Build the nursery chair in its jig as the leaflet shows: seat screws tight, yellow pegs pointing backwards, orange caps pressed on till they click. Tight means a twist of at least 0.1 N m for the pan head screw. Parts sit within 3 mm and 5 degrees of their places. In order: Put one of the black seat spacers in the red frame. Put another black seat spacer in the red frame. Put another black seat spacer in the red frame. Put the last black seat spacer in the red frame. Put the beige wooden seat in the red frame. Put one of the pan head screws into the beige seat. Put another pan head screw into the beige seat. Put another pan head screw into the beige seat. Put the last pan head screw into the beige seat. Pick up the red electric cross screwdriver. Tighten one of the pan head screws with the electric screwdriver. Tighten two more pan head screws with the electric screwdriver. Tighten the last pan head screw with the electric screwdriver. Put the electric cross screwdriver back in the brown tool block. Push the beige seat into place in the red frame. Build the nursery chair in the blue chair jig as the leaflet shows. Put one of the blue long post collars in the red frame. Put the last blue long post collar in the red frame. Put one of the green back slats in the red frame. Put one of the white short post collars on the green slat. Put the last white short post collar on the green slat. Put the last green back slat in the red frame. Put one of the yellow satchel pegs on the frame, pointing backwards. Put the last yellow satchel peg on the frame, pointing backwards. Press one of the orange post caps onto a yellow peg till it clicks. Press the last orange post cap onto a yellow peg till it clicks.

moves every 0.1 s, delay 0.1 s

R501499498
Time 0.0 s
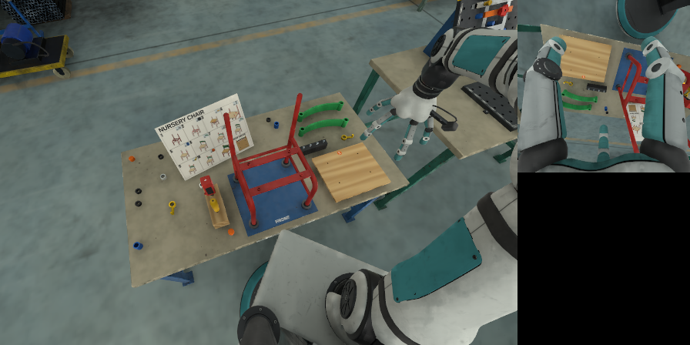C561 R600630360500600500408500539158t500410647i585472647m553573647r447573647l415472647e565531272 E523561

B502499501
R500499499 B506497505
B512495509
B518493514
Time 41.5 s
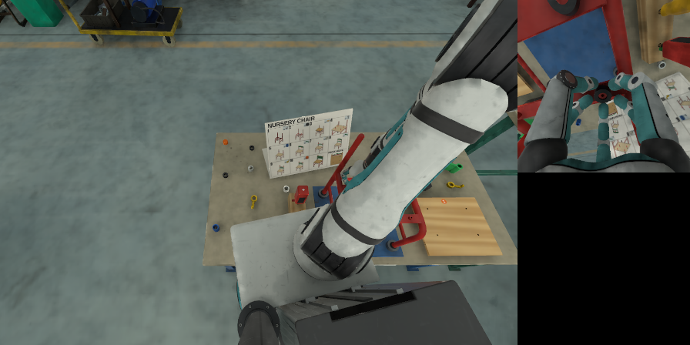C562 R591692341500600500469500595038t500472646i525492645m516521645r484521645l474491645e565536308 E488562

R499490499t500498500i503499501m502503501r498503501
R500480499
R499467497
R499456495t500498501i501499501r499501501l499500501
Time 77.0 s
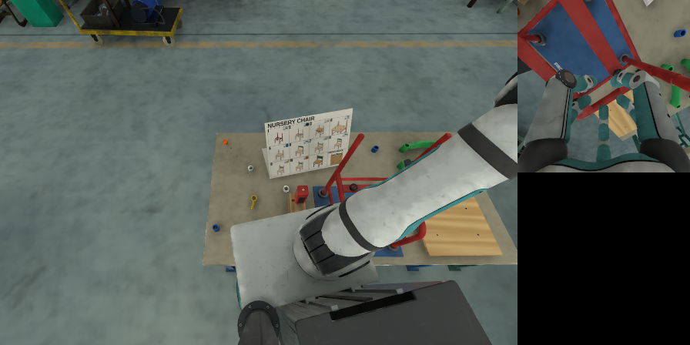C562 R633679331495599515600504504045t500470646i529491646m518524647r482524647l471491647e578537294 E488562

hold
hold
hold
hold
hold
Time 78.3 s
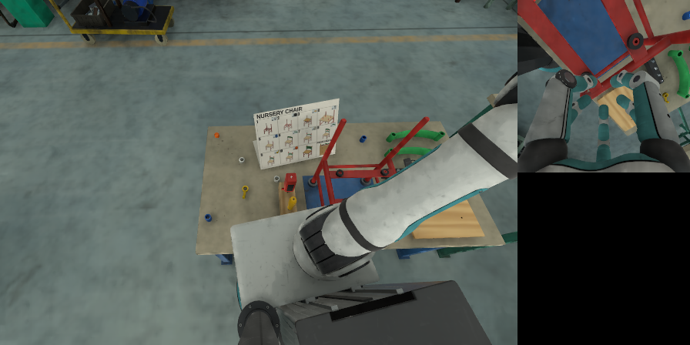C562 R633679331495599516600505504045t500470646i529491646m518524647r482524647l471491647e577538296 E488562

B444481487
B439480486
B436479486
B434478485
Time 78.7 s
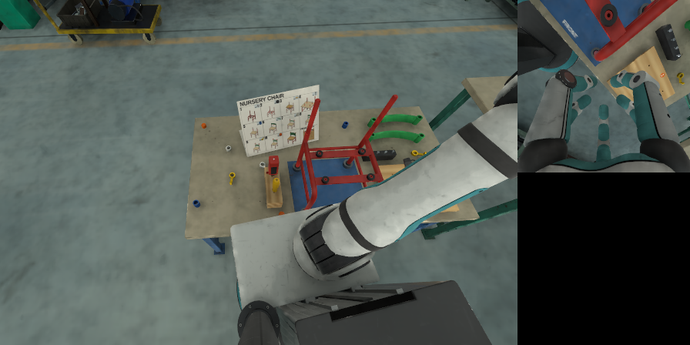C562 R633679332495599516600505504045t500470646i529491646m518524647r482524647l471491647e577538297 E488562

B433478485
B432478485
B433478485
B435478485
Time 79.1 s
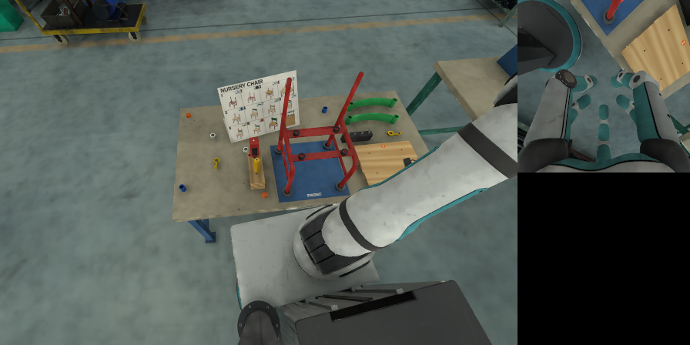C562 R633679332495598517600505504045t500470646i529491646m518524647r482524647l471491647e576538298 E488562

B437479486
B440480487
B444482487
B449483488
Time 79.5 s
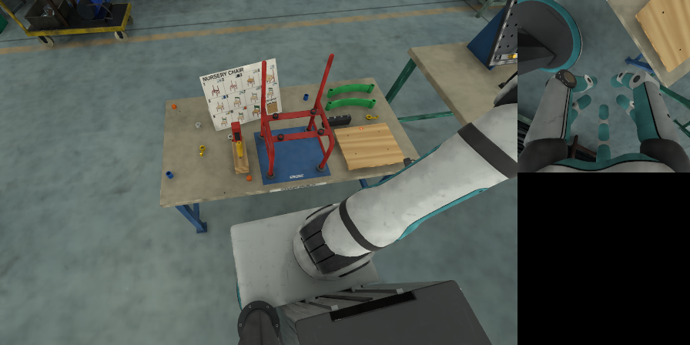C562 R633679332494598517600505504045t500470646i529491646m518524647r482524647l471491647e576538298 E488562

B455485490
B462487491
B468489493
B475492495
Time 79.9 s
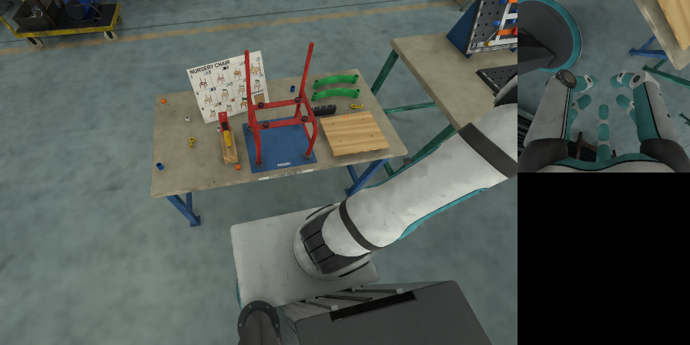C562 R633679332494598517600505504045t500470646i529491646m518524647r482524647l471491647e577538297 E488562

B483494496
B491497497
hold
hold
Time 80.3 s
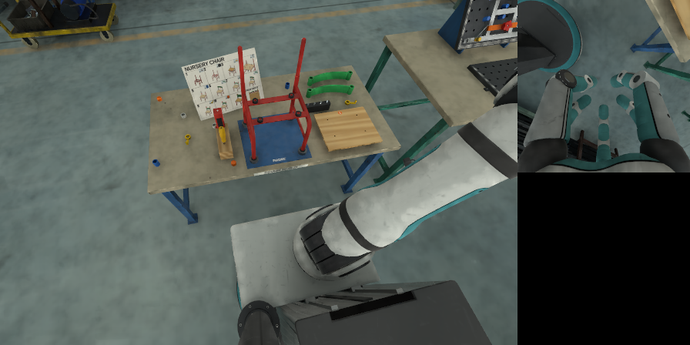C562 R633679332494598517600505504045t500470646i529491646m518524647r482524647l471491647e578538295 E488562

hold
hold
hold
R500506505501500502500t500499500i501500500m500501500l499500500
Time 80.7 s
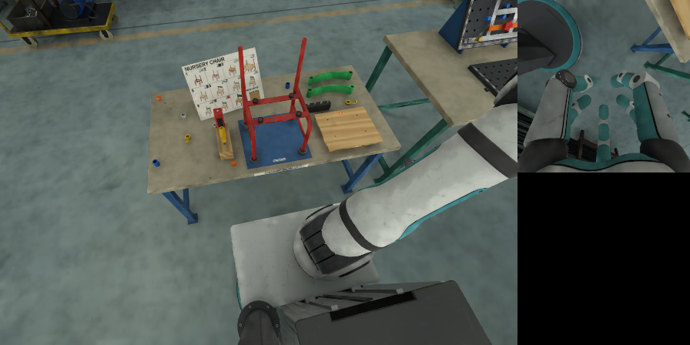C562 R633679332495598517600505504045t500470646i529491646m518524647r482524647l471491647e579538294 E488562

R500513512503501505500m501501500r499501500
R501521522505501508500
R501528529507502510500t500499500i501500500m501501500l499499500
R500532535509502511500
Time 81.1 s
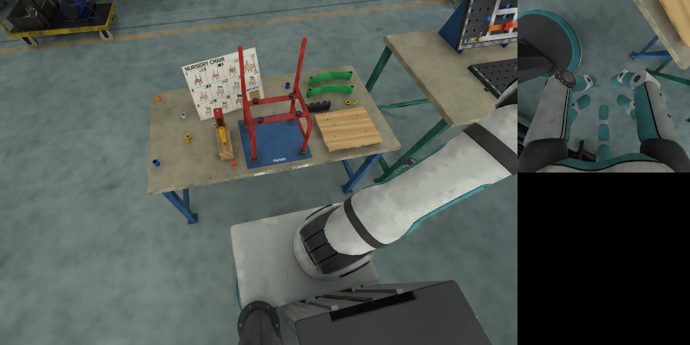C562 R633686339486597522599513504047t500469646i530491646m519525647r481525647l470491647e585542298 E488562

R499532539511502511500t500499500i501499500m501501500r499501500l499499500
R499530542513502511500t500499500l499500500
R498529543514503510500t500499500i502499500m501501500r499501500l498500500
R498528543515503508500t500499500i501500500l499500500
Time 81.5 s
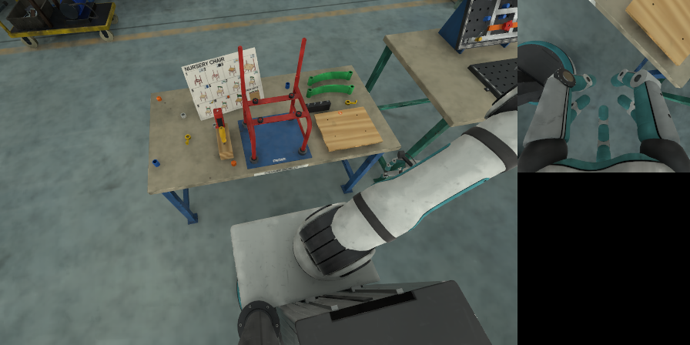C562 R633699356471588537595529504049t500468646i530490646m519526647r481526647l469490647e599557306 E488562

R498528543515503507500t500499500i502500500m500501500r499501500l499500500
R497527543515504507500t500499500i501500500l499500500
R497527544516504506500t500498500i501500500m501501500r499501500
R497528543517505504500t500499500r500501500
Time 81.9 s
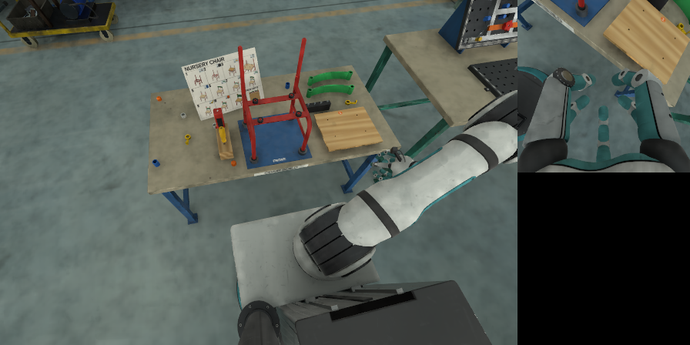C562 R632711376464575556592539506051t500467646i532490647m520527647r480527647l468490647e608574314 E488562

R497529542517506503500t500498500i501499500m501502500r500502500l498499500
R497530542518506502500t500499500
R498531541518506501500t500499500i502499500r499501500
R500533539517507499500
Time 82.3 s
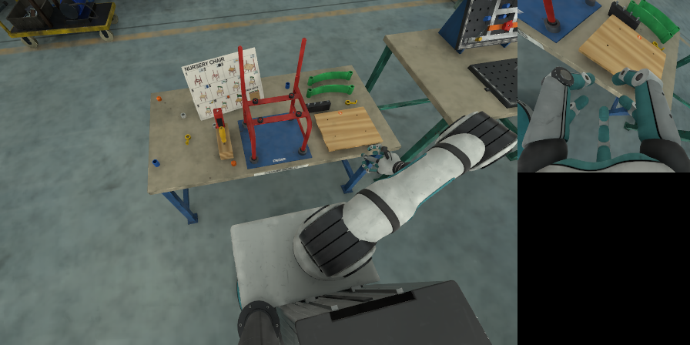C562 R631724395466557575590542510055t500465646i533489647m521529647r480529647l467489647e612595322 E488562

R503535537517508497500i501500500
R504535534516507495500
R504532530515507494500
R503524523512505495500
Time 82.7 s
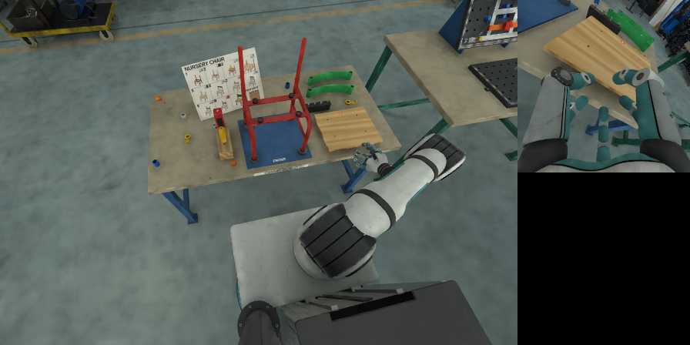C562 R633739411475539589593535511055t500464646i534489647m521529647r479529647l466489647e611620327 E488562

R502516515508503496500
R501507507504502497500
hold
hold
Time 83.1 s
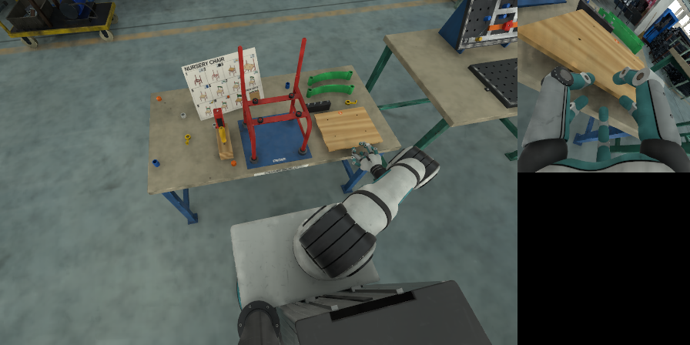C562 R634745417480531593595530510055t500464646i534489647m521529647r479529647l466489647e607636329 E488562

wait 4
R500498499
hold
hold
hold
R498500507501500500500
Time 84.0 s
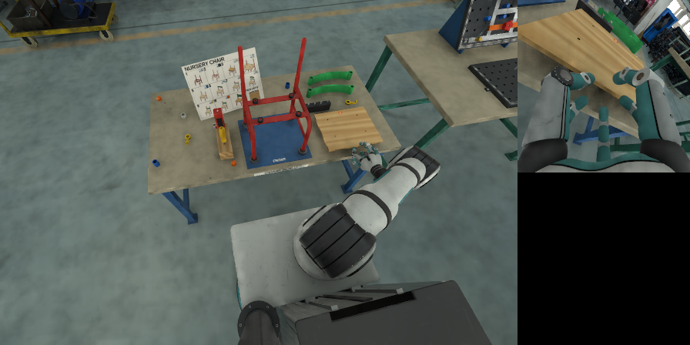C562 R634745417481531593595530510055t500464646i534489647m521529647r479529647l466489647e607635329 E488562

R496501515
R494501521
R494500524
R494499526
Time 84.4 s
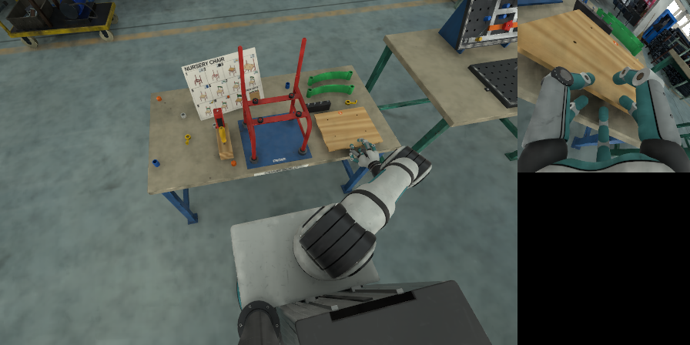C562 R632745424480531593595530510055t500464646i534489647m521529647r479529647l466489647e605639331 E488562

R494499525
R495499521
R496499517
R497498509
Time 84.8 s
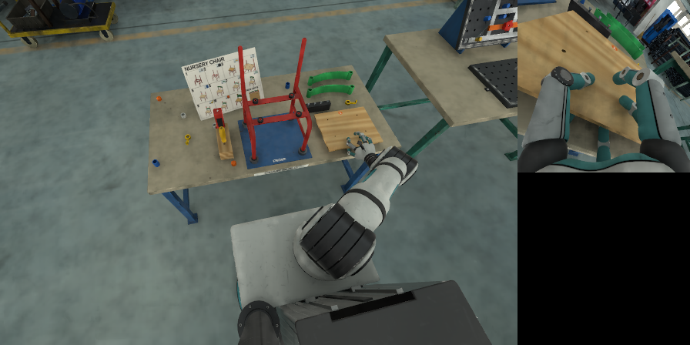C562 R630746434480531593595530510055t500464646i534489647m521529647r479529647l466489647e600643334 E488562

hold
hold
R500499499t500501500i498501500m498498500r501498500l502501500
Rt500505500i495502500m497495500r503496500l505502500
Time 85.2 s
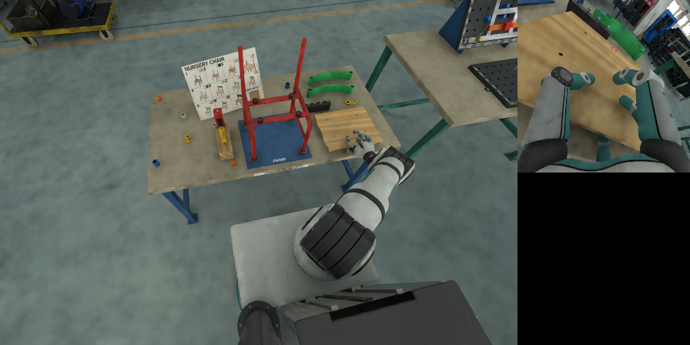C562 R630745436481531593595530510055t500464646i534489647m521529647r479529647l466489647e599645335 E488562

R500500499l505502500
Rt500505500i495501500m497495500r504496500l505502500
Rt500505500i495501500m497496500r504496500l505502500
Rt500505500i495501500r503496500l504501500
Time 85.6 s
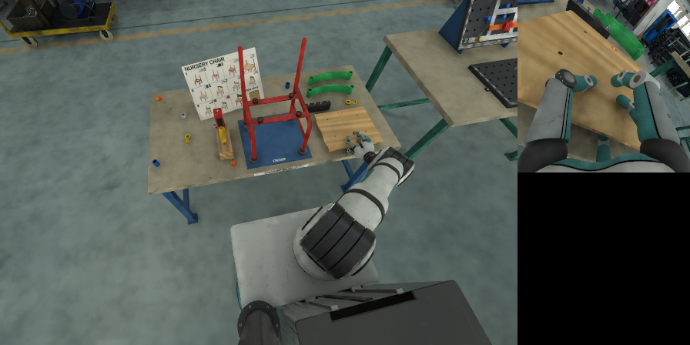C562 R630746436481531593595530510044t500470646i529490647m517524647r482524647l471491647e598645334 E488562

Rt500505498i492503497m494493496r505493497l508502497
Rt500501500i499501500m499499500r501498500l502500500
Rt500502499i496502498m497496498r503496498l505501498
R499499499t500510496i487504494m492489494r509487493l515505493
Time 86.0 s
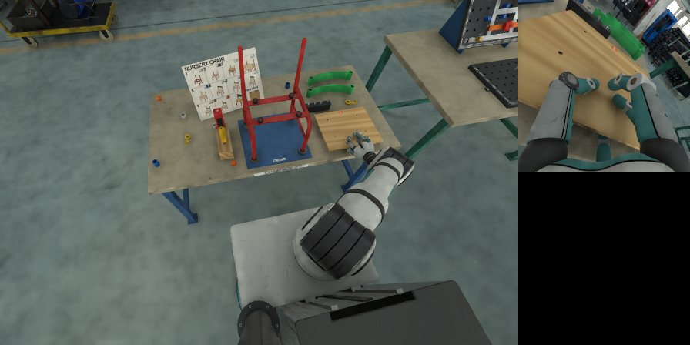C562 R630746436481531593595530510034t500475646i523492646m514519646r485520646l476492646e598645334 E488562

R499500499t500514493i481506490m488483489r513483489l520507489
R499500499t500518490i476508485m485479484r517478483l526508483
R500500499t500518489i480507485m484482483r519477479l529507479
Rt500516490i487506489m487486486l528505480
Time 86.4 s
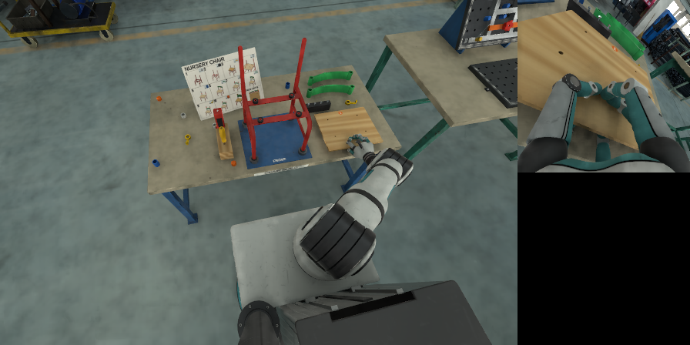C562 R630746436480530593595530510015t500483642i504496635m508506639r487514644l481498643e598646334 E488562

Ri494506496m488488488r519479480
hold
Ri494506495
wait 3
R500496499503501499500
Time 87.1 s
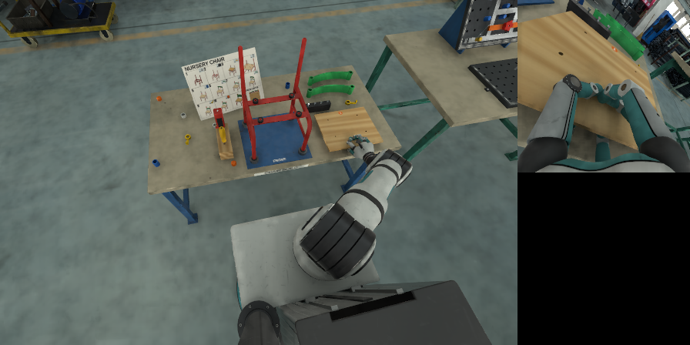C562 R630746436480530593595530510013t500483642i502495634m507505639r487513644l481498643e598647334 E488562

R500493498507501500500
R500490498511500501500
R500489499513500502500
R499490499514500502500l526503482
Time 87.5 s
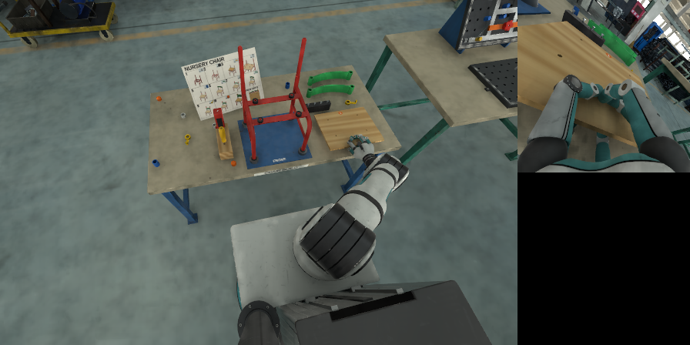C562 R630744436480518596594531513012t500485642i503496634m507505639r487512643l483499642e597651332 E488562

R499490499514500502500r518481482l525503483
R499491499512500502500
R500492499509500501500
R499492497506500501500e478538479
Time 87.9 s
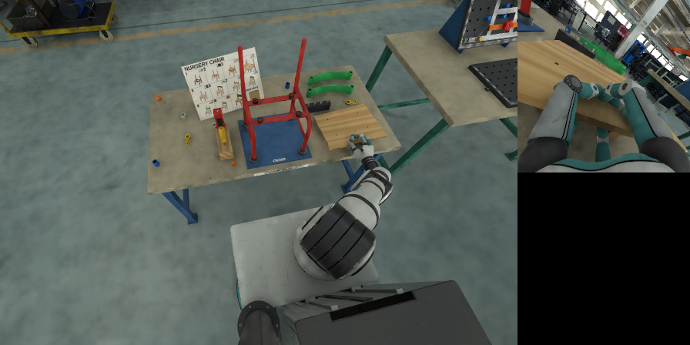C562 R630741436480501598593531519012t500485642i504495635m509505639r488512642l483500642e592666326 E488562

R498491496505500501500e489517490
R498490497505501501500e503498502
R498492498504501500500e506492506
R498495498503500500500e502497503
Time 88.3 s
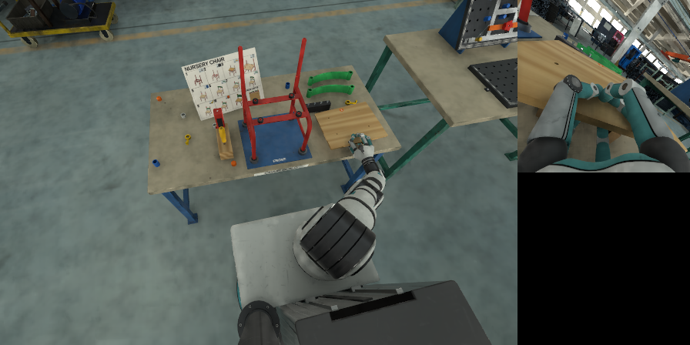C562 R630739436480496598593531520012t500485642i504495635m509505639r488512642l483500642e587674322 E488562

R498496498e500502500
hold
hold
R499492499503500500500
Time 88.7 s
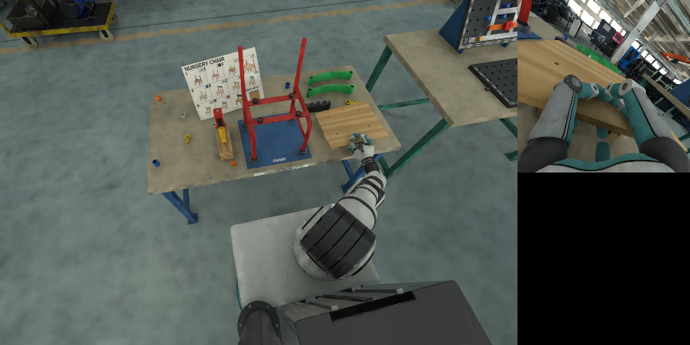C562 R630738436480495598593531520012t500485642i504495635m509505639r488512642l483500642e588672322 E488562

R498486499
R498482498
R498473498
R498467497
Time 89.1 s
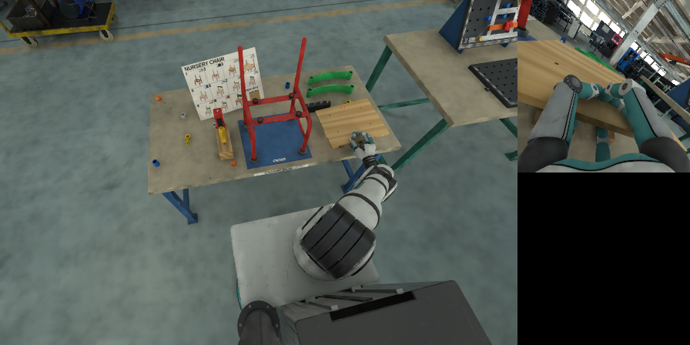C562 R630734436481494598593531520012t500485642i504495635m509505639r488512642l483500642e593662328 E488562

R498462499
R498464499501499501500
R497466501
R495467505501500502500
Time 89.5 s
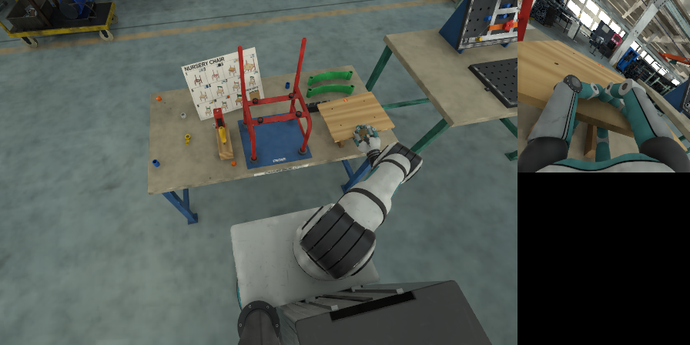C562 R629719436480495598593531520012t500485642i504495635m509505639r488512642l483500642e601640335 E488562

R490465510501501502500
R486460515501501502500
R484455518502501502500
R482453520503502502500
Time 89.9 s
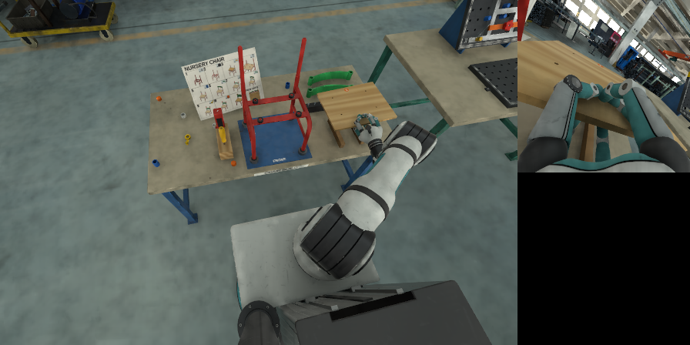C562 R625704441482495598592534518012t500485642i504495635m509505639r488512642l483500642e600622339 E488562

R482454519503502502500
R483457518503502501500
R486463515504502501500
R489472510
